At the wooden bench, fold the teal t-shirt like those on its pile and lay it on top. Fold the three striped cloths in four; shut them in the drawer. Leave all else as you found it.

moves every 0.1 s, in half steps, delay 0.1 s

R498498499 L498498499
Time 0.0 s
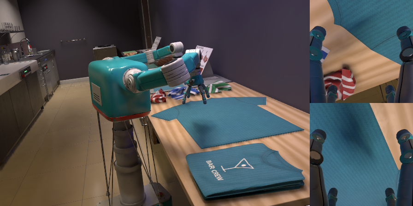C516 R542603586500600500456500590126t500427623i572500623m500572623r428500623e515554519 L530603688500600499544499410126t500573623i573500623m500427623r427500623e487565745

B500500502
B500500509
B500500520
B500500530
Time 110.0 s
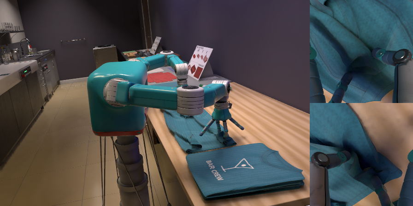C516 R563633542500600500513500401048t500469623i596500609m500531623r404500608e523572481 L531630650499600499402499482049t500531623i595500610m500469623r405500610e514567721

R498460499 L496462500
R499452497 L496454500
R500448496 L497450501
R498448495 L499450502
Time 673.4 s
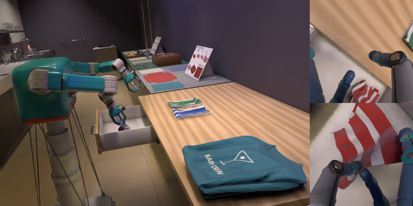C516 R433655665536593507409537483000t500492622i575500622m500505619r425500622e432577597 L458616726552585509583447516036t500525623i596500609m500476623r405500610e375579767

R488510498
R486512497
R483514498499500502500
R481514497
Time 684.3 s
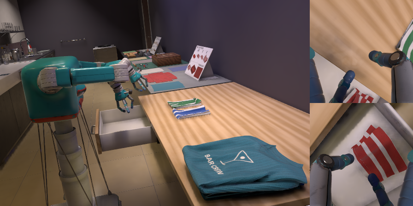C516 R446630662531595506407532483035t500476623i596500609m500524623r409500613e449562591 L470617726552585509584447516036t500525623i596500609m500476623r405500610e387579769

R521482473 L526498459499500506500m500499500
R523480469 L532498456499498506500
R527478467 L536500453500498504500
R529480463 L534502452500500504500
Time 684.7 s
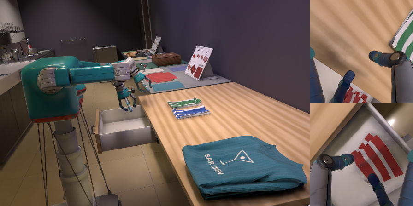C516 R451626656531595506407532483035t500476623i596500609m500524623r409500613e451560584 L477617718548587509586451517036t500525623i596500609m500475623r405500610e396581762

R529480463501500498500t500499500m500501500 L534502452500500504500
R529482463 L535502455499498506500
R531482462 L535504455499498506500
R530482460498500499500 L536504453498500504500
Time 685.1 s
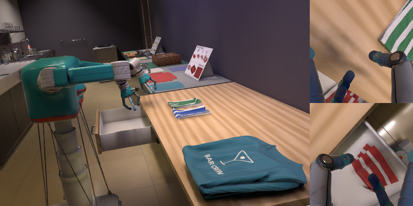C516 R458622648532595507407533483037t500475623i596500609m500525623r409500613e453557575 L484618708544589509588455518037t500525623i596500609m500475623r405500610e407581752

R531484458 L536504453498500504500
R534484457 L537508456499500506500
R534486457 L536514458499500506500
R536486458 L536516458498500504500
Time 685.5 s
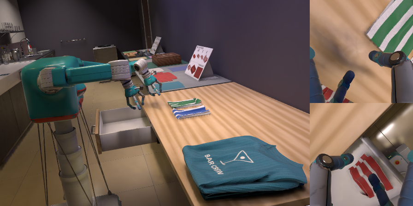C516 R465619638532594506407533483037t500475623i596500609m500525623r409500613e454554565 L493621698540591508590459518037t500525623i596500609m500475623r405500610e415581741

R536486458 L535516460498500504500
R533486459 L531516462500500504500
R529488463 L528514468
R520492475 L521510477499500502500
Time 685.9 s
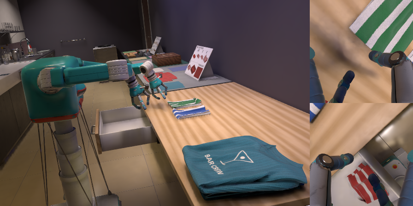C516 R473617629532595506407533483037t500475623i596500609m500525623r409500613e453552556 L500625689536593508591463518037t500525623i596500609m500475623r405500610e422580729

R514494482e497488485 L512506486
Re498492495 L504502493
L499498497500500500500
hold
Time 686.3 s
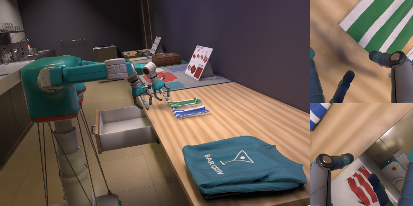C516 R476616626532595506407533483037t500475623i596500609m500525623r409500613e452551552 L503627687536593507591464518037t500525623i596500609m500475623r405500610e424579723

R498498499
L500496500
L504498502
L508500502
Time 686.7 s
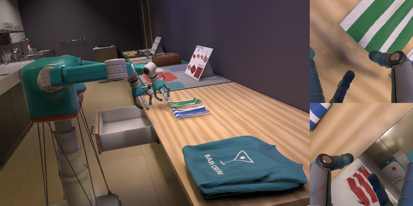C516 R476616626532595506407533483037t500475623i596500609m500525623r409500613e452551552 L503627687535593507591464519037t500525623i596500609m500475623r405500610e424579723

L512500502
L514502503499500502500
L516504504
L518506505499500502500
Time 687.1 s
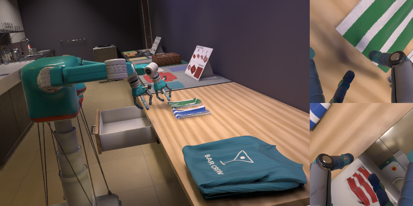C516 R476616626532595506407533483037t500475623i596500609m500525623r409500613e452551552 L506628687534594507592465519037t500525623i596500609m500475623r405500610e424579720

L518508505
L515510501499500502500
L510512503
L508516502
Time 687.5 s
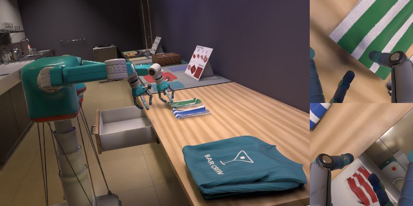C516 R476616626532595506407533483037t500475623i596500609m500525623r409500613e452551552 L510631688533594506592467519037t500525623i596500609m500475623r405500610e426577715

L505518503502500501500
L504518500
L503516499
L500514500
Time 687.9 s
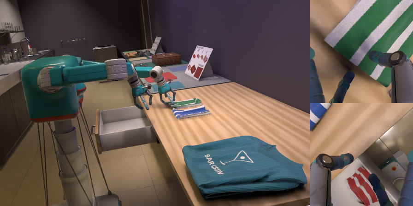C516 R476616626532595506407533483037t500475623i596500609m500525623r409500613e452551552 L511636689532595507593467518037t500525623i596500609m500475623r405500610e426578711

L498510499
L497506501
hold
hold
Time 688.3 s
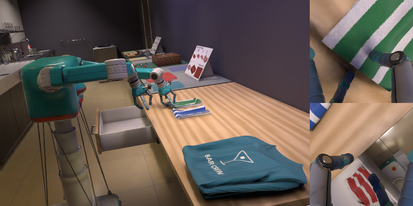C516 R476616626532595506407533483037t500475623i596500609m500525623r409500613e452551552 L511638689532595507593467518037t500525623i596500609m500475623r405500610e426579710

L500496500
hold
hold
L498498499t500499500m500501500r499500499
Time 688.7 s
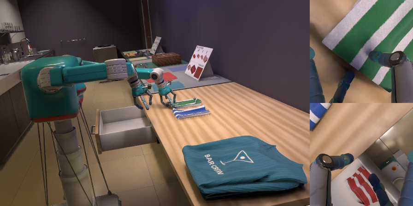C516 R476616626532595506407533483037t500475623i596500609m500525623r409500613e452551552 L511638689532595507593467518037t500525623i596500609m500475623r405500610e426579709

L500500500t500495498i499500500m500507497
L502500501499500497500t500497500i500500499m500504500
L503498499501500494500t500494498i499500500m500508497r499500499
L500498500501500494500t500486494i498500502m500519491r501500501
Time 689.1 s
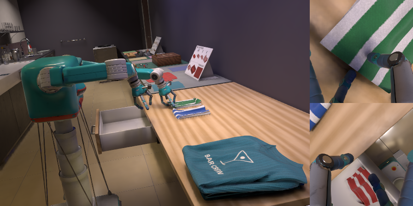C516 R476616626532595506407533483037t500475623i596500609m500525623r409500613e452551552 L512639689533594507592466519029t500521622i595500609m500479622r406500610e426579709

L500496500501500494500t500497501i501500500m500503501r498500498
L499496502502500492500t500500502
L500498500501500489500t500498500i500500501m500503500r498500498
L500498500501500489500t500483490i497500503m500523485r501500501
